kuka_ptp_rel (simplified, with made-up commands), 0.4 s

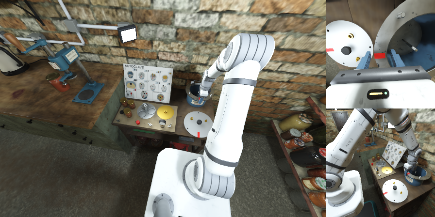R joints 0 39 103 0 38 87, 600 -4 132, 0 0 -100, 100 4 0, 55. Torso joints 478. Camera -5 165 789, 57 12 -82, 21 -98 0

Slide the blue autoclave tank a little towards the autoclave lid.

PTP_REL {A1 0.04, A2 0.18, A3 0.07, A4 0.00, A5 -0.24, A6 -0.03}
GRIP(15.2)
